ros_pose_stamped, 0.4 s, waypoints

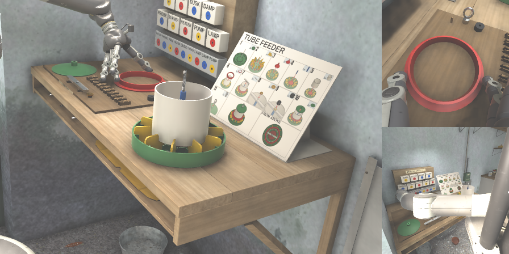R 500 526 882, 54 -38 -75, -56 -83 1, 152, tips 0 -93 176, 30 125 157, 0 90 178, -30 125 157. Camera 703 -1223 1433, 2 92 -40, 100 2 10
pose: {position: {x: 0.4998, y: 0.5258, z: 0.8823}, orientation: {x: 0.895, y: -0.274, z: 0.335, w: 0.109}}
gripper: {position: 0.1523}
thumb: {thumb_x: 0.0000, thumb_y: -0.0926, thumb_z: 0.1763}
index: {index_x: 0.0303, index_y: 0.1248, index_z: 0.1569}
middle: {middle_x: 0.0000, middle_y: 0.0901, middle_z: 0.1780}
ring: {ring_x: -0.0303, ring_y: 0.1250, ring_z: 0.1568}

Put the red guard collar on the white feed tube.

pose: {position: {x: 0.4999, y: 0.5255, z: 0.8756}, orientation: {x: 0.895, y: -0.274, z: 0.334, w: 0.108}}
gripper: {position: 0.1353}
thumb: {thumb_x: 0.0000, thumb_y: -0.0838, thumb_z: 0.1776}
index: {index_x: 0.0303, index_y: 0.1238, index_z: 0.1580}
middle: {middle_x: 0.0000, middle_y: 0.0792, middle_z: 0.1804}
ring: {ring_x: -0.0303, ring_y: 0.1249, ring_z: 0.1569}
